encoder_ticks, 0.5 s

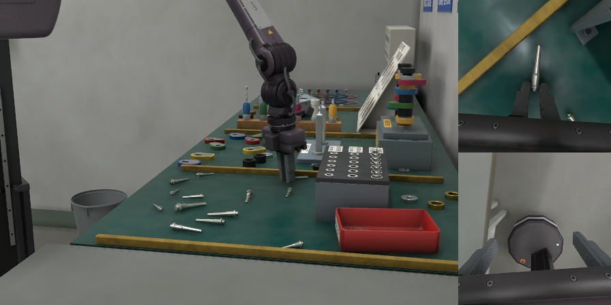R joints -8 1 -2 112 3 -104 24, 404 -215 1004, 0 0 -100, -41 -91 0, 110. L joints 19 91 -74 84 -33 0 -2, 246 619 923, 2 12 -99, 100 3 2, 13. Torso joints 946. Base. Camera 1348 -226 1311, -83 51 -23, 53 85 -1
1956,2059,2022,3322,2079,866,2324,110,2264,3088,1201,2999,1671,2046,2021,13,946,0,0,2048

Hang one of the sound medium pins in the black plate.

1956,2059,2022,3321,2079,866,2324,110,2330,3215,1104,3122,1837,2075,2216,0,946,0,0,2048
